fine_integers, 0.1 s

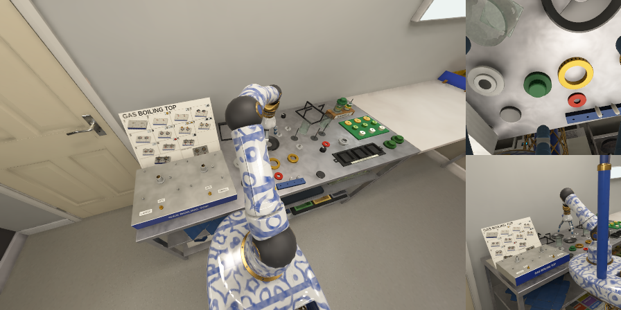R 543 -218 1006, 0 0 -100, -75 -66 0, 142, tips 0 -82 146, 71 41 146, -72 41 146. Base. Camera 13 126 1595, 61 -19 -77, -31 -95 0
54286,-21767,100609,28599,-12961,4,14210,0,-8232,14601,7144,4121,14646,-7150,4104,14626,0,0,0

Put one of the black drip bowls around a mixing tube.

54310,-21681,100612,28582,-12953,12,14210,0,-8223,14606,7120,4073,14637,-7126,4170,14618,23,-1550,0
